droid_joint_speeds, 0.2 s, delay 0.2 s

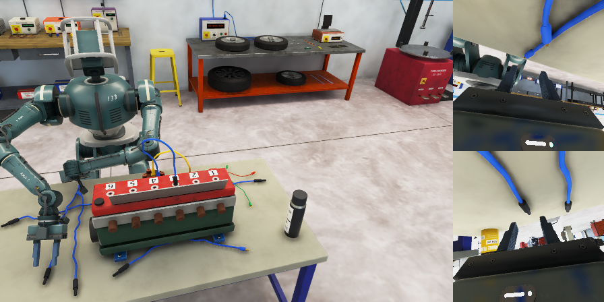R joints 94 23 -124 73 51 -47 -90, 687 -189 54, 69 -14 -71, 20 98 0, 46. L joints 72 -4 -94 82 118 -81 91, 236 -134 55, -69 -13 -71, 18 -98 0, 46. Torso joints 231. Base. Camera 1485 161 954, -80 26 -54, 28 96 5

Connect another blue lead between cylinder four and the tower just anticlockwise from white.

[-0.14, 0.03, -0.01, -0.06, -0.18, 0.17, 0.07, 0.72, -0.12, -0.04, -0.09, -0.09, -0.09, -0.01, -0.16, 0.69, 0.001, 0.000, 0.000, 0.00]
